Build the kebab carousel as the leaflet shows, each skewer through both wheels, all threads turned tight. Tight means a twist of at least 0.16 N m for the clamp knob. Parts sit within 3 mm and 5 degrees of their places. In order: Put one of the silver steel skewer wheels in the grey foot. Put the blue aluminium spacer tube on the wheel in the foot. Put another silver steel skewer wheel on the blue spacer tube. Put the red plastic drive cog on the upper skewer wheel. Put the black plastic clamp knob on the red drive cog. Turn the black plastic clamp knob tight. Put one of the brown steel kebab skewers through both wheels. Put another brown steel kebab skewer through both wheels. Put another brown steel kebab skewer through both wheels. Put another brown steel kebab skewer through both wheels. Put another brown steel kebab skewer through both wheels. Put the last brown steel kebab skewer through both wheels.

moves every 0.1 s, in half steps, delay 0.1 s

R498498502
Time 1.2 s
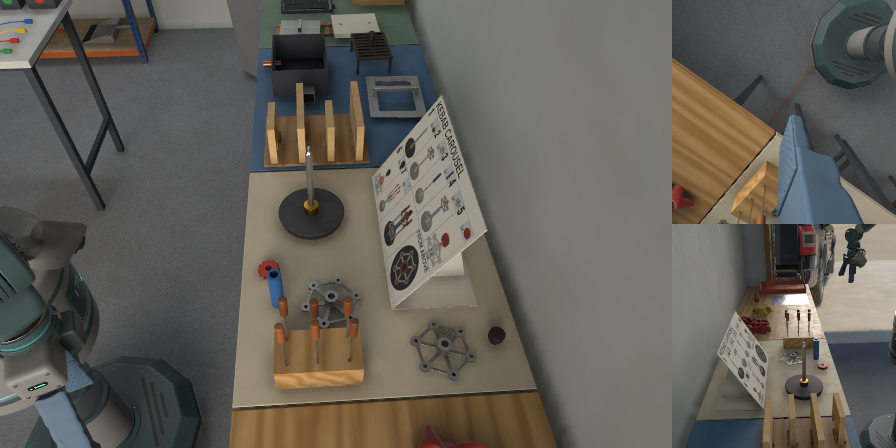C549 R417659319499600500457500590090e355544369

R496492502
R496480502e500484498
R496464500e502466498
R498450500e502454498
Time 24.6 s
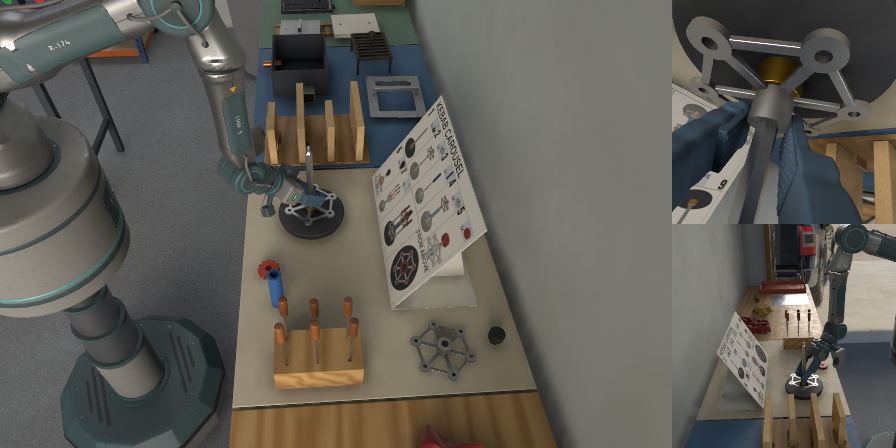C549 R487722472554570546436499576027e441582440

hold
hold
hold
hold
R498498500500500500519
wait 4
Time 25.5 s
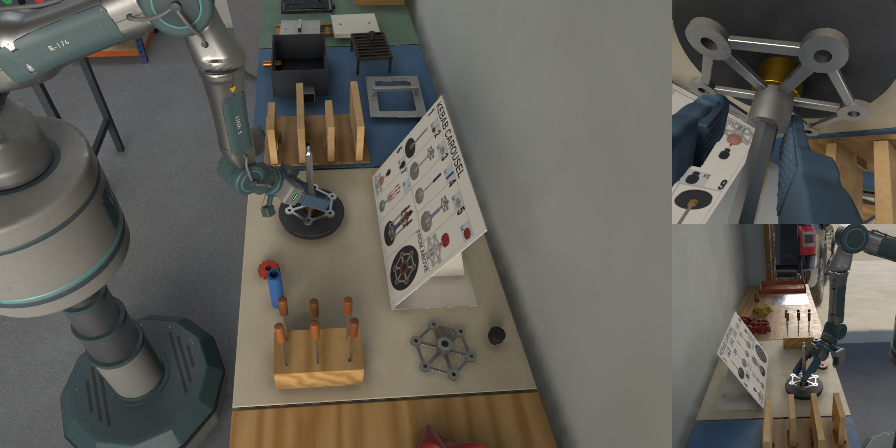C549 R487722472554570546436499576046e441582440

hold
R490488497
R481478490
R468460481
R456448472500502500500
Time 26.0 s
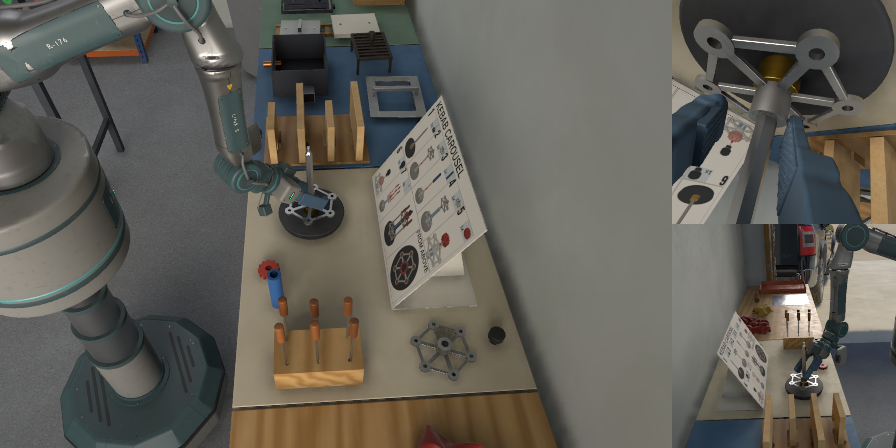C549 R483718470554570546436499576046e439578439

R439458458500510498500
R425480443498518498500
R426490425498524500500
R438488408500526500500
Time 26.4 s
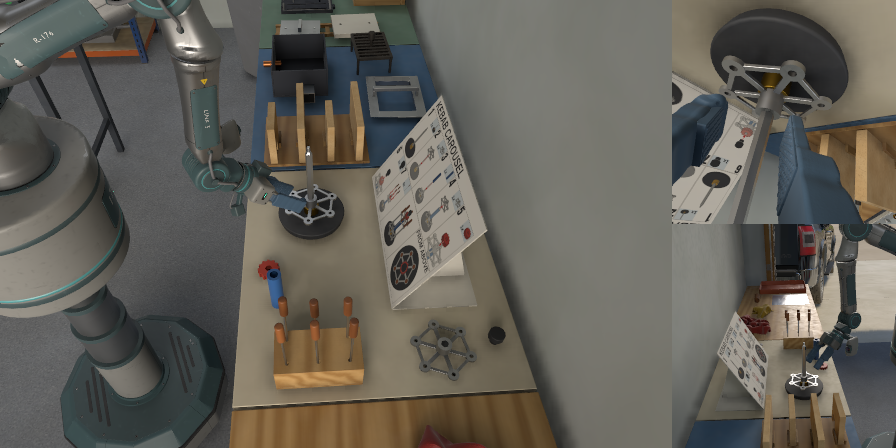C549 R470712458559570539444501583046e437572433

R449486397500526500500
R458486392500526500500
R464484390500526500500
R470482391500528500500
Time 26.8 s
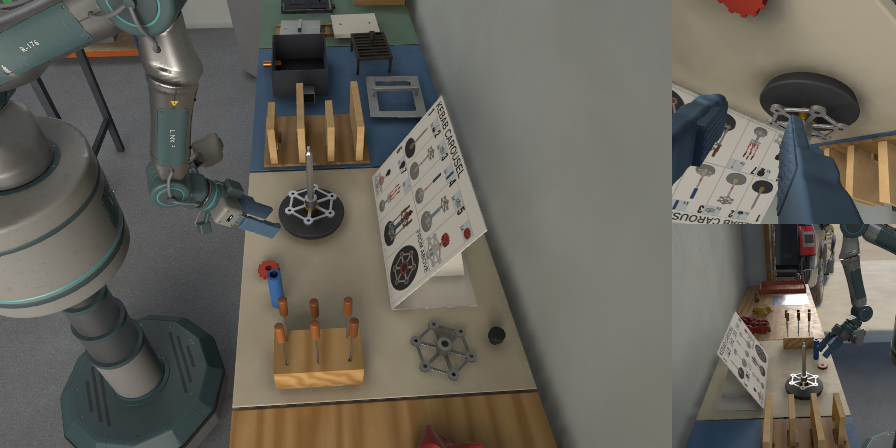C549 R461709436566570528461500592046e436571415

R476484389498528500500
R482490388498528500500
R492502393498528498500
R500514406498528498500
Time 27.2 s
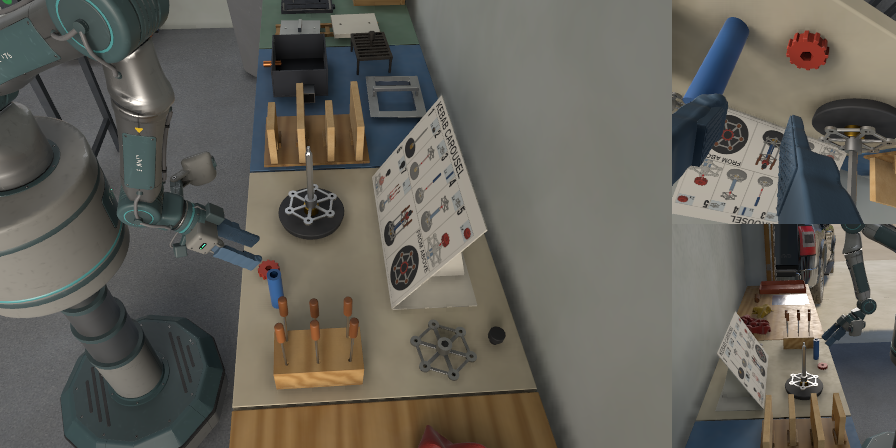C549 R457708413570570514480500598046e430570397

R510524439498522500500
R513524471498514500500
R509516493498508500500
hold
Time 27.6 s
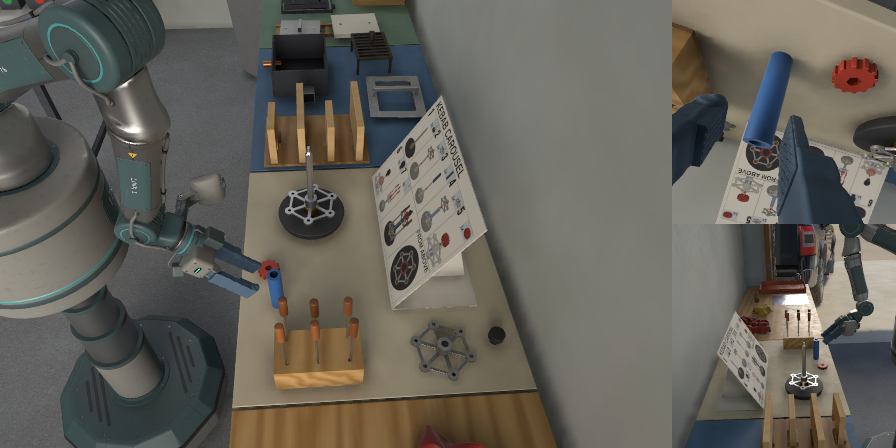C549 R460712404572570506491501600046e432575393

hold
hold
hold
R510508503
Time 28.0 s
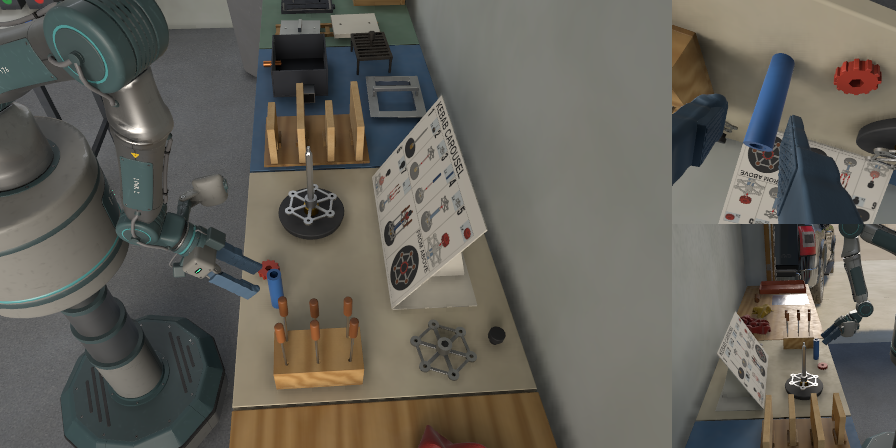C549 R460713404572570505492501600046e432575393

R522520506
R534534507502498500500
R539540508
R536538505
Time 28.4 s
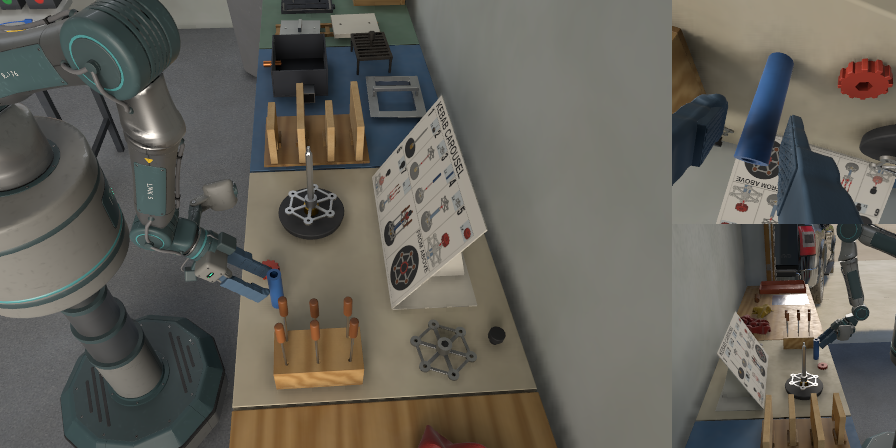C549 R467719405571570506491500600046e435581396

R528530505500500502500
R520522502
R514518499
R506510499
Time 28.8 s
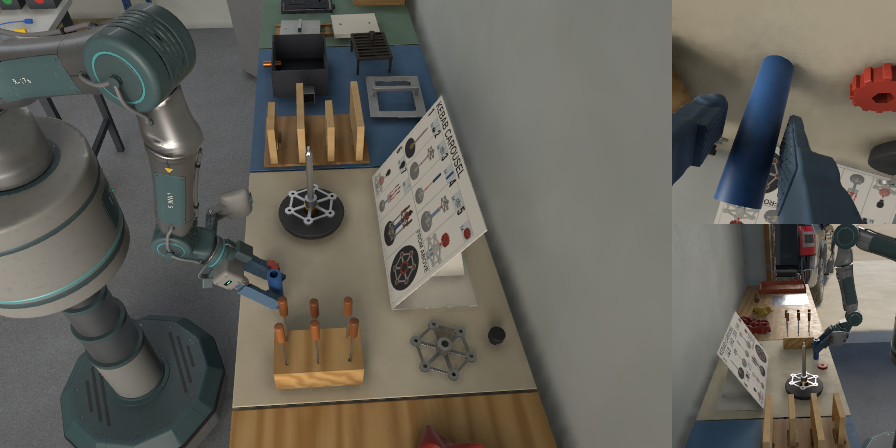C549 R472725406571570506491500600046e438586397

hold
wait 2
R498498502
R498498502500500498460
R498498502500500498460
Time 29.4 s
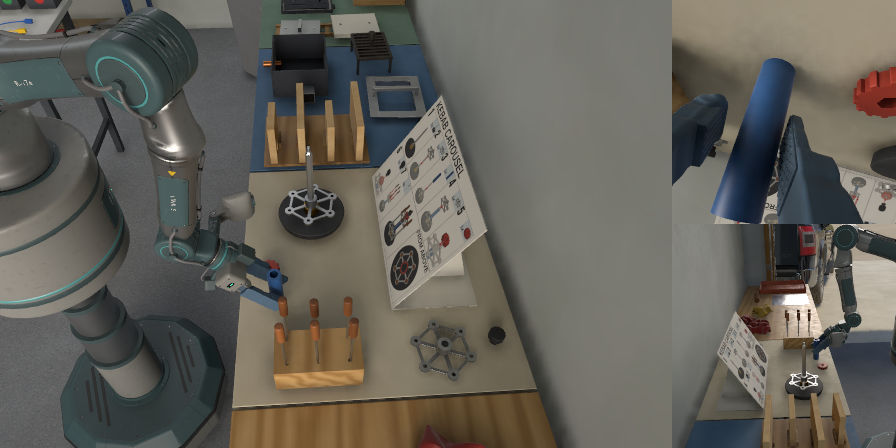C549 R472726406571570506491500600046e438587397

R498498500500500500460
R498496500500500500471
hold
hold
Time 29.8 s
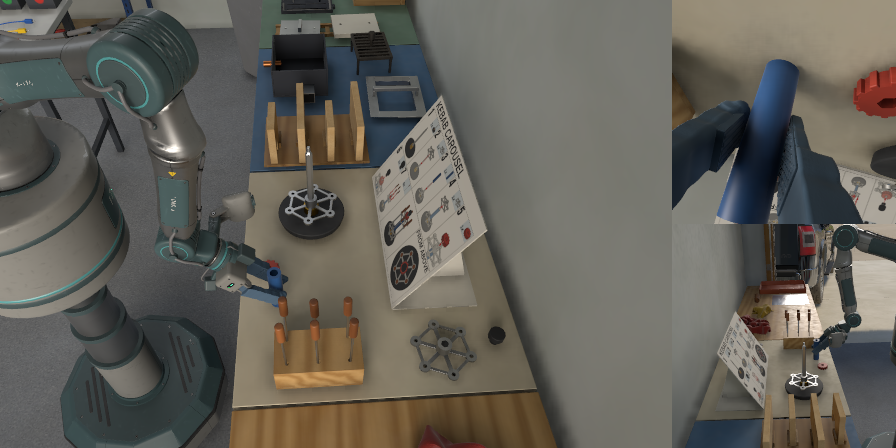C549 R472726405571570506491500600029e438587397

hold
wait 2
R498478502
R499456506
R504432524500498500500
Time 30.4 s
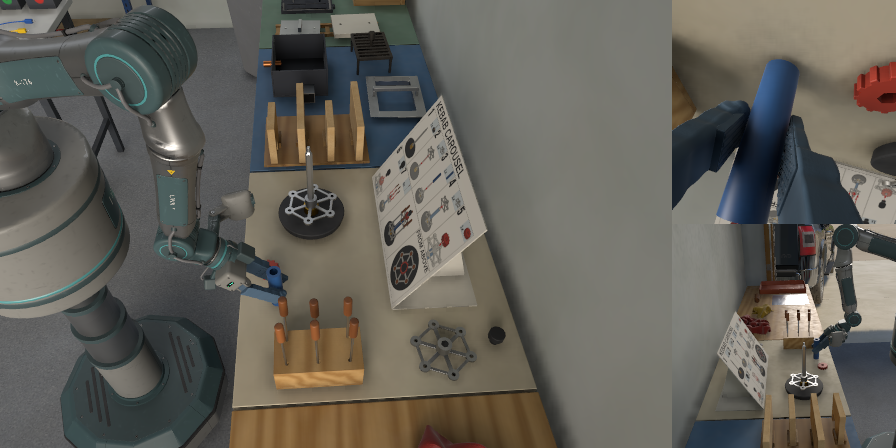C549 R473722406571570506491500600029e437583398

R508420547500496500500
R514416568500494500500
R517420578500492500500
R519424584
